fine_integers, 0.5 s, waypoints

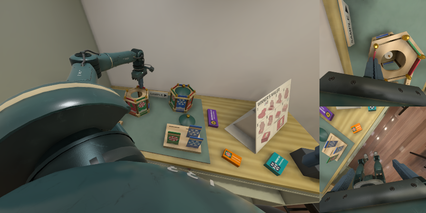R 330 -126 398, 0 0 -100, 0 -100 0, 110. L 420 630 174, 0 0 -100, -93 -37 0, 2. Base. Head 48 44. Camera 84 61 594, 48 54 -69, 74 -67 0
32954,-12550,39775,-31409,7,4,11000,41980,62976,17418,-26020,17570,32,164,0,0,0,8384,7662

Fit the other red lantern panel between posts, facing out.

32945,-12546,39733,-31410,6,17,11000,42013,62954,16382,-26021,17571,37,0,0,-14,0,8353,7666
